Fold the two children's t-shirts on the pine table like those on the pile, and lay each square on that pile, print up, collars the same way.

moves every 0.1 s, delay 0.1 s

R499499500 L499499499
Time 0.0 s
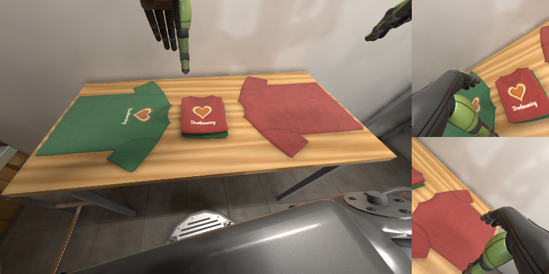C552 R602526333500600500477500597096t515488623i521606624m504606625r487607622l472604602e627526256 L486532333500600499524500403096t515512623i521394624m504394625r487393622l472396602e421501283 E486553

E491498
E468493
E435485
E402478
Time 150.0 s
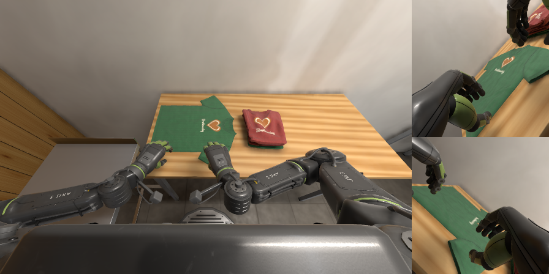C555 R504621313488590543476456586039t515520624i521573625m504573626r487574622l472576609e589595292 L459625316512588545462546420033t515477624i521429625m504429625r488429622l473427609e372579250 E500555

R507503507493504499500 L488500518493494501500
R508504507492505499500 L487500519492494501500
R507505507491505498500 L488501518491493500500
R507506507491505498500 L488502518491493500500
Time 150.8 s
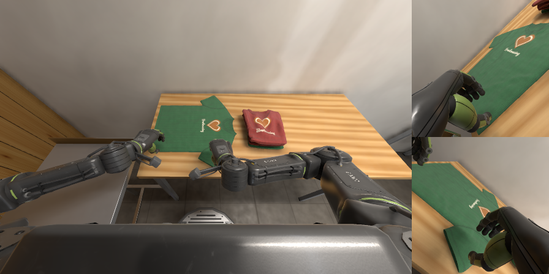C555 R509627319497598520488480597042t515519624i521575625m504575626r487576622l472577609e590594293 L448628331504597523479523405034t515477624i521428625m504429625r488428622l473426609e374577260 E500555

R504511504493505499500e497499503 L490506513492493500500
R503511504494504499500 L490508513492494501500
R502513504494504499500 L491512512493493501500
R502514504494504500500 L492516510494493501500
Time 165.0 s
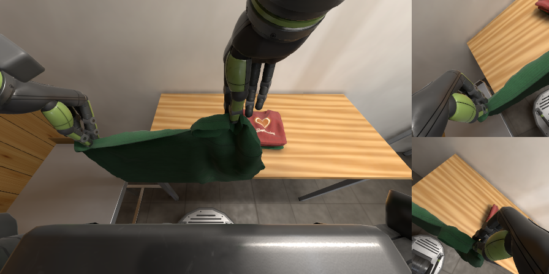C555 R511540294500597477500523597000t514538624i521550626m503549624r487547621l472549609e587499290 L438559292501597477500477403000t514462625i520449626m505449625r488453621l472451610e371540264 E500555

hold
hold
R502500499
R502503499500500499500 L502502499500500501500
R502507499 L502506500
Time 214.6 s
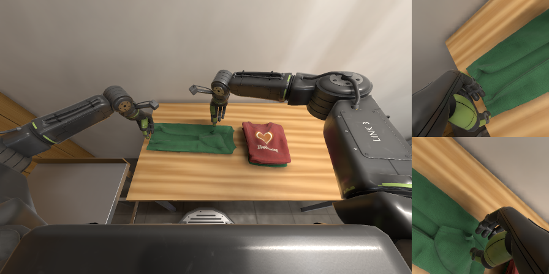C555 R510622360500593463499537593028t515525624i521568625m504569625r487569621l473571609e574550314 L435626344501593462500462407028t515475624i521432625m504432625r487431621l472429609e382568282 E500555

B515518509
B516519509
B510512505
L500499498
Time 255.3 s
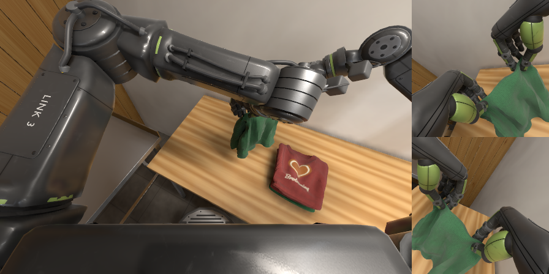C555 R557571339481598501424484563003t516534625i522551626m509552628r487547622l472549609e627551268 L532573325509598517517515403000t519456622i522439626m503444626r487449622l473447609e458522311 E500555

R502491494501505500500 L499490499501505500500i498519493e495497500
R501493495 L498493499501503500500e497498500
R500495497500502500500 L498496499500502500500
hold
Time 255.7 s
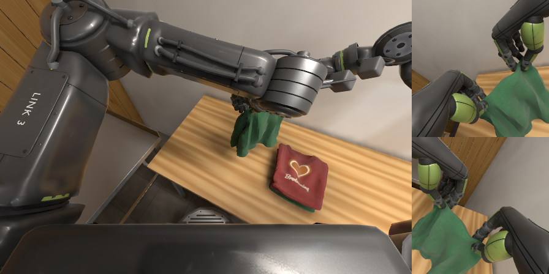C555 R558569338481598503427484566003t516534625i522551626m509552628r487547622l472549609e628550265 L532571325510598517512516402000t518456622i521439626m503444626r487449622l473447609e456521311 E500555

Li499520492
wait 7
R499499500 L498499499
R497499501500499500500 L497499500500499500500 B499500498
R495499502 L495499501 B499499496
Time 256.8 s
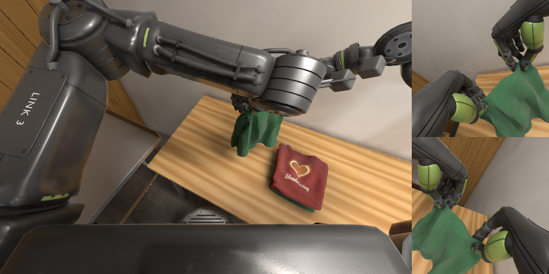C555 R558569338480598503427484567003t516534625i522551626m509553628r487547622l472549609e628550265 L532571325510598517511516402000t518456622i519439626m503444626r487449622l473447609e456521311 E500555

R493498502500499500500 L493499502500499500500 B498498495
R492498503500499500500 L492499502500498500500 B498498493
R490499505500498500500 L490499503 B497498491
R488499507 L488498504501498500500 B497497489
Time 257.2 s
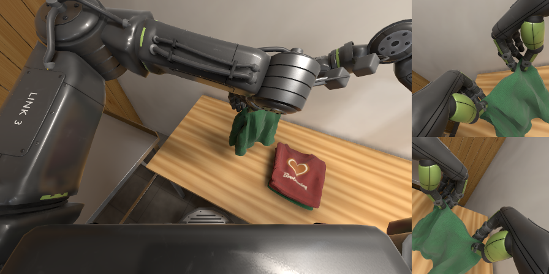C555 R556569340480598502426484565003t516534625i522551626m509553628r487547622l472549609e626551268 L530571327510598517513515402000t518456622i519439626m503444626r487449622l473447609e454521311 E500555

R486498508501498499500 L486499505501498500500 B496496488
R485498508501497500500 L486499506500497500500 B495496487
R483499508500497500500 L485499506500497500500 B495496485
R481499509500497500500 L482498506500496500500 B495496484
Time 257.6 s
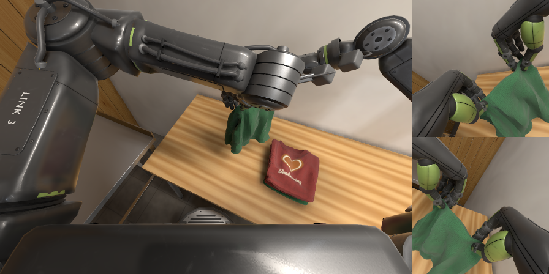C555 R551569343480598502424484563003t516534625i522551626m509553628r487547622l472549609e624551274 L525571329509598517516516403000t518456622i519439626m503444626r487449622l473447609e450521311 E500555

R480498511500496500500 L481499507500496500500 B494496482
R478499511500496500500 L480499508500496500500 B493495481
R477499511500496500500 L479499507500496500500e484498499 B493495480
R476498511501496500500 L478498507500496500500 B493494480
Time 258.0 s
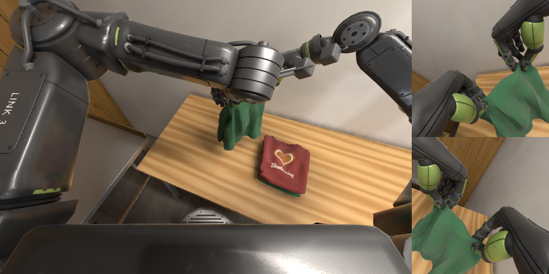C555 R542569348480598500421484559003t516534625i522551626m509553628r487547622l472549609e619552283 L518571333508598518522516404000t518456622i519439626m503444626r487449622l473447609e444522312 E500555

R475498511501496500500 L477498508500496500500 B493494479
R474498511500496500500 L476499508500496500500 B493494477
R473499511500495500500 L475500507500495500500 B493494476
R471499511501495500500 L474499507500495500500 B492494476
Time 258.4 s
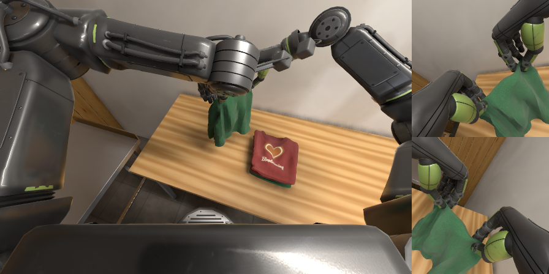C555 R531568354480598499417484553003t516534625i522551626m509553628r487547622l472549609e609552293 L507570337507598518528516405000t518456622i519439626m503444626r487449622l473447609e435522311 E500555

R471499511501495500500e477497520 L474499507500495500500 B492494476
R471498510500495500500e476497519 L473498506500495501500 B492494476
R470498510500496500500e474498519 L473498506500495501500 B492493476
R470500510500496500500e474497518 L473499506500495500500 B491493475
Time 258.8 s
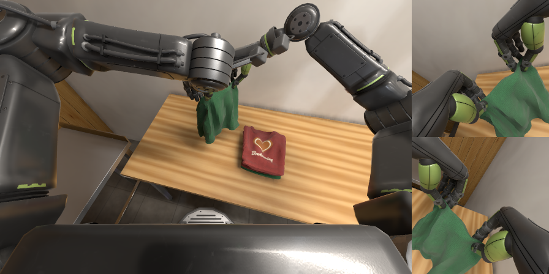C555 R520569359481598498413484547003t516534625i522551626m509553628r487547622l472549609e601552301 L498571340506598519534516407000t518456622i519439626m503444626r487449622l473447609e427523310 E500555

R470499509501495500500 L473499505500495500500e479501493 B492493475
R471498507501495500500 L474498504500495500500 B492494476
R470497508501495500500 L474498504501495500500 B492494477
R471500508500496500500 L473501504500495500500 B492494476
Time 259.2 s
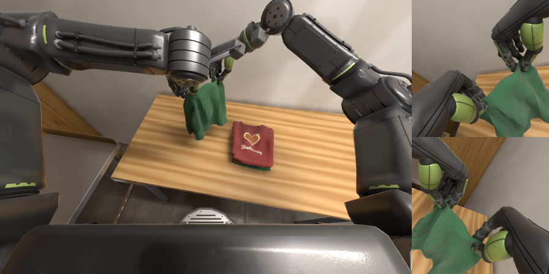C555 R507568363481598497410484541003t516534625i522551626m509553628r487547622l472549609e590549308 L487570343504598519541516410000t518456622i519439626m503444626r487449622l473447609e418522307 E500555

R471499506500496500500 L474499503500495500500 B492494477
R473499505500496500500 L476499502500496500500 B493494478
R474499504500496500500 L477499501500496500500 B493494479
R476498504501496501500 L478499502500496500500 B493495480
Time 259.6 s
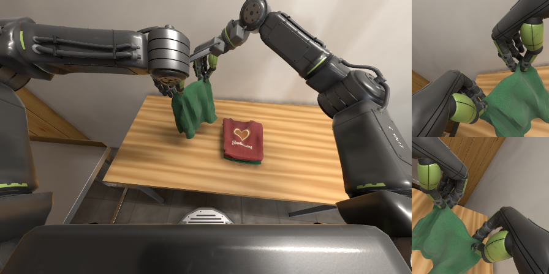C555 R494568367481598495407484534003t516534625i522551626m509553628r487547622l472549609e576548313 L475570345503598519548516413000t518456622i519439626m503444626r487449622l473447609e409525304 E500555

R477499504501496501500 L480499502500496500500e487500492 B493495481
R478499503500497500500 L481499500500496500500 B494495482
R480498502500497500500 L482498500500497500500 B495495483
R482498502500497500500 L484498500500497501500 B495496484
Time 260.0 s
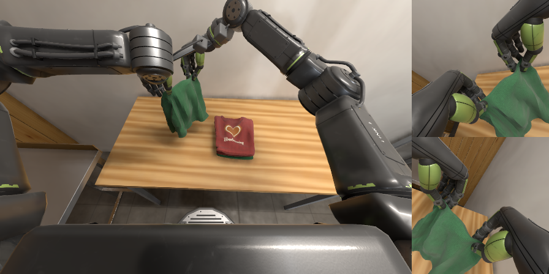C555 R485568368481598494406484529003t516534625i522551626m509553628r487547622l472549609e567548315 L467570346502598519552515416000t518456622i519439626m503444626r487449622l473447609e404525301 E500555

R484499502500497500500 L486499500500497501500 B496497486
R485499501501498500500 L487499499500497500500 B496497488
R487498500501498500500 L488499499 B496497489
R490498500500498500500 L491499499500498500500 B497497491
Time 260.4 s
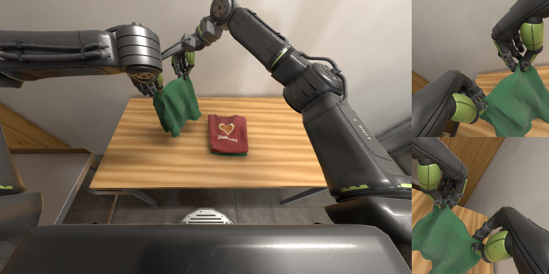C555 R477568370482598493405484525003t516534625i522551626m509553628r487547622l472549609e557546316 L460570346501598519556515419000t518456622i519439626m503444626r487449622l473447609e399526297 E500555

R493498499 L493498498 B498498493
R494499500500499500500 L495499499 B498498494
R496500500 L497499500500499500500 B498499495
L498499499
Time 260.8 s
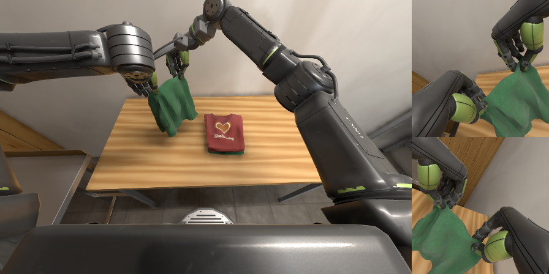C555 R473568370482598492404484523003t516534625i522551626m509553628r487547622l472549609e553546316 L457570346501598519557515419000t518456622i519439626m503444626r487449622l473447609e397527296 E500555

hold
R501499499
R501499499
hold
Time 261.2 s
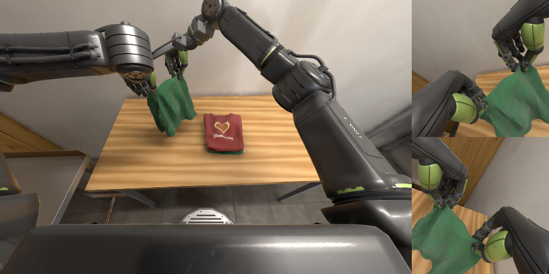C555 R473568370482598492404484523003t516534625i522551626m509553628r487547622l472549609e552546316 L456570346501598519558515420000t518456622i519439626m503444626r487449622l473447609e397527296 E500555

hold
hold
R501499498
R502499498 L501499499
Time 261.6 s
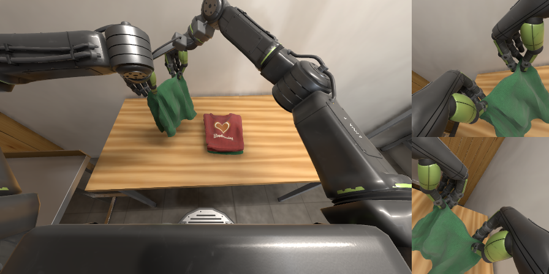C555 R473568370482598493404484523003t516534625i522551626m509553628r487547622l472549609e552546316 L456570346501598519558515420000t518456622i519439626m503444626r487449622l473447609e397527296 E500555

R504498500500501500500 L503498501500501500500
R508498502501503501500 L505498504501503501500
R511497503501505502500 L507497506501505502500
R515497504501506502500 L509497508501506502500
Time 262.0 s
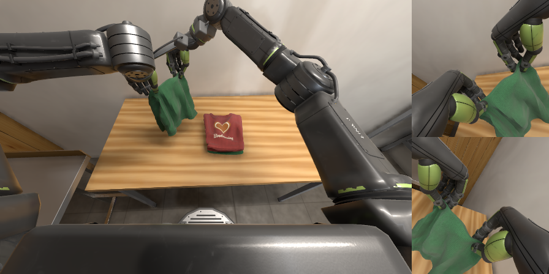C555 R475568371481598494405483526003t516534625i522551626m509553628r487547622l472549609e554546316 L457570348501598520555516418000t518456622i519439626m503444626r487449622l473447609e397527296 E500555

R518496505501507501500 L511496510501507502500
R520497507502508502500 L513497512502508502500
R522497508502509502500 L515497515503509502500
R525497509502511502500 L516497517503510502500
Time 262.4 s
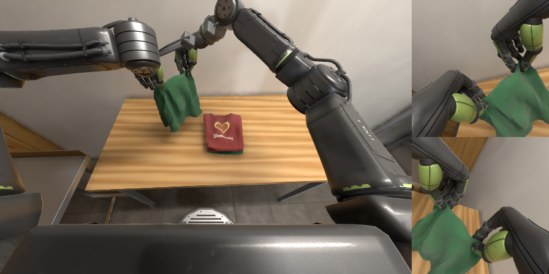C555 R483567375478597499410480537003t515534625i522551626m509553628r487547622l472549609e565548316 L463569354500598522544520412000t518455622i519439626m503444626r487449622l473447609e400527299 E500555

R526497509502511502500 L517497518502511502500
R526498509502511502500 L518497518502511502500
R525498509503511502500e523500495 L518497518503511502500
R525498508503510502500 L518498517503511502500
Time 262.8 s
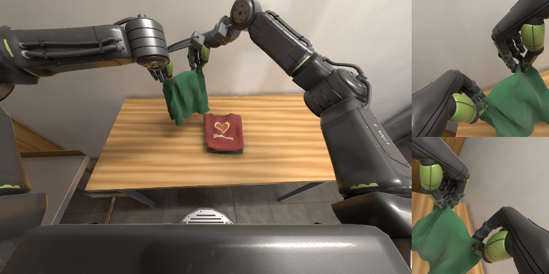C555 R492567379475597505417476550003t515535625i522551626m509553628r487547622l472549609e572549314 L469568362501597524530523407000t518455622i519439626m503445626r487449622l473447609e403527301 E500555

R524497508503510502500 L518498517503511502500e509501506
R524498508503511502500 L518499518503511501500e509502506
R524499508502511501500 L518498519504510501500e509503506
R524500508502510501500 L518499518504510501500e511504507
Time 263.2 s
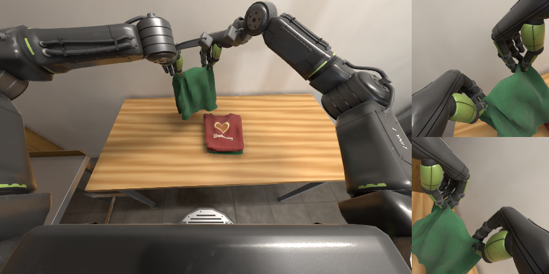C555 R502566383474596513426471561003t514535625i522551626m509553628r487547622l472549609e582549311 L476568370503596528514527405000t518455622i519439626m503445626r487449622l473447609e406528303 E500555

R524499508503510501500 L519499518503511501500
R525500508503511501500 L520499519503511501500m501509496
R525500508503511501500 L521500520503511501500
R525501508503511501500 L522501519503511501500
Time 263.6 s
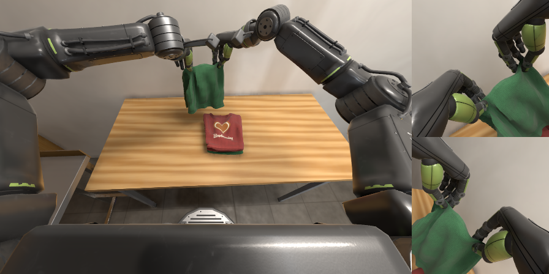C555 R514567388475594522439467572003t514535625i522551626m510553629r487548622l472549609e591550307 L486568380506595531496532405000t519455622i519439626m503445626r487449622l473447609e413530307 E500555

R525502508503511501500 L522501519504511500500r500501500l500501500
R524503508503510500500 L522502519504511500500
R523503507503510500500e510500494 L520503519503510500500e517507508
R521504507502509500500e508500495 L519504518503509500500e517506507
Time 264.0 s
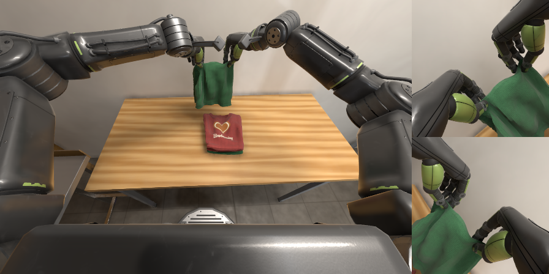C555 R525568393479593530451463579003t513535625i522551626m510554629r487548622l472549609e596551304 L496570388510593534481536408000t519455622i519439626m504446626r487450622l473448609e419533310 E500555

R518504507503508500500e506502496 L517505516503508500500e515508506
R515507506503508500500 L514507515503508500500e514510506
R512511505503507500500 L511511513503506500500e512511505
R509515504502505500500 L508515510503505500500e509513504
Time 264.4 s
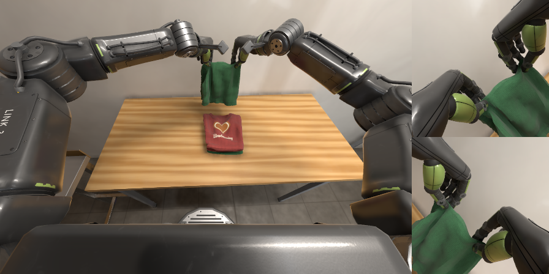C555 R532572396482592536461460583003t513535625i522551626m510554629r487548622l472549609e599552302 L503574395514592536471539413000t519455622i519439626m504446626r487450622l473448609e425536313 E500555

R506517503501503500500 L506517507503504499500e508512504
R505516502501502500500 L503516505502502499500e506512503
R503512501502502500500 L502512503501501500500
R502508499 L501508502501501500500
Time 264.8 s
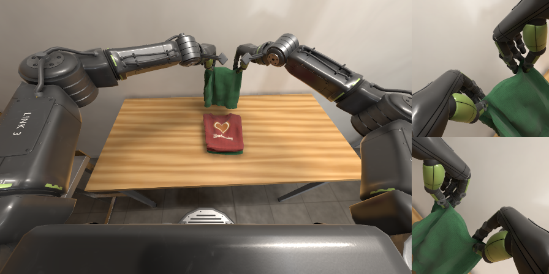C555 R534579398483591538464458583003t513535624i522551626m510554629r487548622l472549609e600556301 L505581398516591538467541415000t519455622i519439626m504446626r487450622l473448609e427541314 E500555

R501504498 L500503500
hold
hold
L498499499
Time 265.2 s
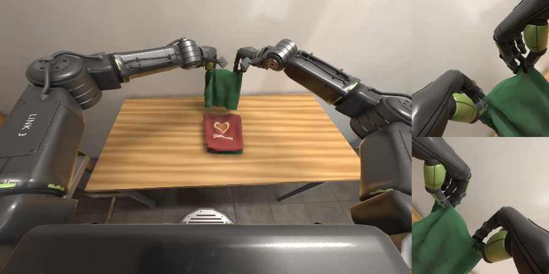C555 R535580398483591539464458583003t513535624i522551626m510554629r487548622l472549609e600557301 L506582399516591538467542415000t519455622i519439626m504446626r487450622l473448609e427542314 E500555

hold
hold
hold
hold
hold
